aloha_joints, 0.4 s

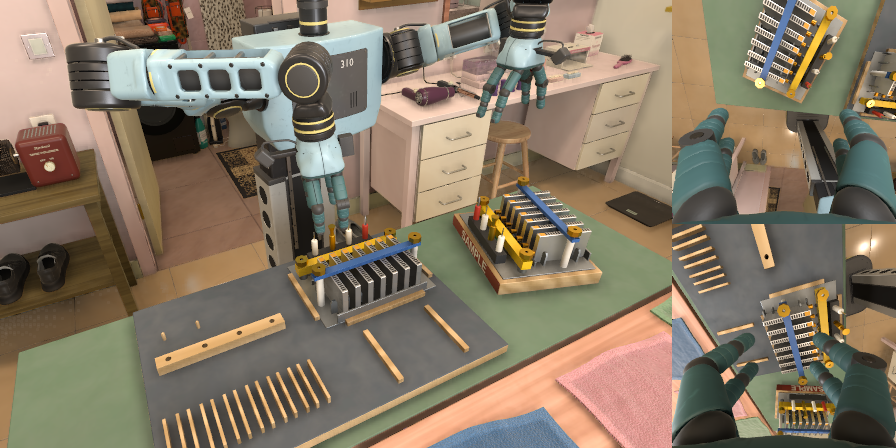R joints 125 56 -112 112 -68 86 72, 436 -208 224, 3 8 -100, -94 35 0, 60, tips 19 -38 131, 19 38 131, -19 38 131, -19 -38 131. L joints 116 60 -88 110 -69 108 -36, 407 246 292, 0 0 -100, 0 -100 0, 112, tips 19 66 131, 19 -66 131, -19 -66 131, -19 66 131. Torso joints 728. Base. Camera 964 -510 607, -71 43 -56, 53 85 -3
[2.024, 1.052, -1.531, 1.924, -1.197, 1.891, -0.633, 1.00, 0.019, 0.066, 0.131, 0.019, -0.066, 0.131, -0.019, -0.066, 0.131, -0.019, 0.066, 0.131, 2.188, 0.979, -1.947, 1.947, -1.183, 1.508, 1.262, 0.53, 0.019, -0.038, 0.131, 0.019, 0.038, 0.131, -0.019, 0.038, 0.131, -0.019, -0.038, 0.131, 0.728, 0.000, 0.000, 0.000]

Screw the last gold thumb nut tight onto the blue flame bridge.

done
